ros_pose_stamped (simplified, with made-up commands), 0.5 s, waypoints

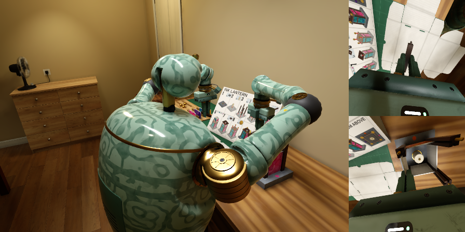R 555 -30 196, 0 -1 -100, -19 -98 1, 2. L 494 242 221, -2 -9 -100, -98 19 1, 11. Base. Camera -254 -526 660, 53 75 -39, 80 -60 -6
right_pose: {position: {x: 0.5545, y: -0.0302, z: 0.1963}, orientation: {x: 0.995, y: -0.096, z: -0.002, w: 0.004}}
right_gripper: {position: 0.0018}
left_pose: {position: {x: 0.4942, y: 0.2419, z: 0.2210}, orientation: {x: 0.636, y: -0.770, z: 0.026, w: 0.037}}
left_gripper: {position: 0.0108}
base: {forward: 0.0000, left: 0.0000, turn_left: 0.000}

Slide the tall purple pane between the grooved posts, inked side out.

right_pose: {position: {x: 0.5545, y: -0.0302, z: 0.1243}, orientation: {x: 0.995, y: -0.095, z: 0.005, w: 0.004}}
right_gripper: {position: 0.0000}
left_pose: {position: {x: 0.4932, y: 0.2416, z: 0.2211}, orientation: {x: 0.638, y: -0.769, z: 0.021, w: 0.035}}
left_gripper: {position: 0.0000}
base: {forward: 0.0002, left: -0.0003, turn_left: 0.000}
